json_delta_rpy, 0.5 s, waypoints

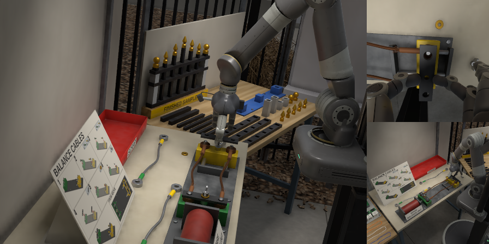R 411 -133 950, 0 -2 -100, -11 -99 2, 23, tips 0 -27 159, 30 104 172, 0 20 161, -30 103 172. Camera 548 1756 1751, 0 -93 -38, -99 -5 13

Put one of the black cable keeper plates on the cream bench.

{"arm": {"position": {"x": 0.1, "y": 0.3, "z": 7.8}, "rotation": {"roll": -0.4, "pitch": 0.0, "yaw": 0.0}, "grip": 0.06, "thumb": {"thumb_x": 0.0, "thumb_y": 14.0, "thumb_z": -7.4}, "index": {"index_x": 0.0, "index_y": -6.6, "index_z": 3.3}, "middle": {"middle_x": 0.0, "middle_y": -22.0, "middle_z": -13.0}, "ring": {"ring_x": 0.0, "ring_y": -5.9, "ring_z": 3.4}}}
